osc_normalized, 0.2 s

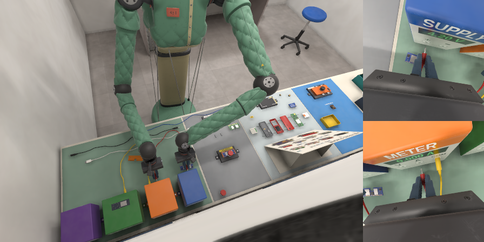R 833 -248 875, 43 7 -90, 15 -99 -1, 10. L 808 -60 875, 43 6 -90, 15 -99 0, 10. Base. Camera 1081 -189 1949, -47 12 -87, 17 98 5

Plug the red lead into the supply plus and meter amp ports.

[-0.001, 0.004, 0.003, 0.000, 0.000, 0.000, 1.00, -0.002, 0.012, -0.005, 0.000, 0.000, 0.000, 1.00, 0.000, 0.000, 0.000]
